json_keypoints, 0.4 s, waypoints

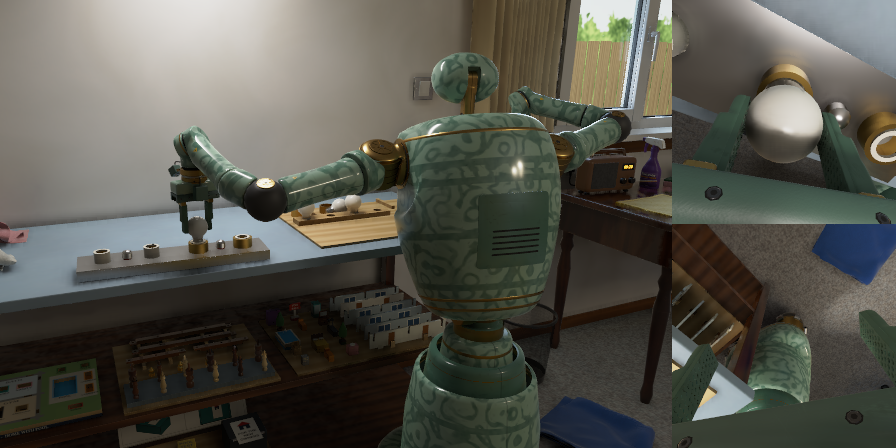R 459 -369 171, 0 1 -100, -33 -94 -1, 110. L 261 673 94, 1 1 -100, 32 -95 0, 51. Base. Camera -1203 734 522, 92 -27 -28, -28 -96 1
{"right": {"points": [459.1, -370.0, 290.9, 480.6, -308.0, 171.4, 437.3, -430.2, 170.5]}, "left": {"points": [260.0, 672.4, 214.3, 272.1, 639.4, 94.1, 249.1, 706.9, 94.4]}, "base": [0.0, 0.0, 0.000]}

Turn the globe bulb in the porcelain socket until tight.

{"right": {"points": [459.5, -370.0, 290.7, 480.9, -307.9, 171.1, 437.5, -430.4, 170.3]}, "left": {"points": [258.5, 673.9, 212.1, 292.1, 645.9, 93.1, 228.9, 698.6, 91.2]}}
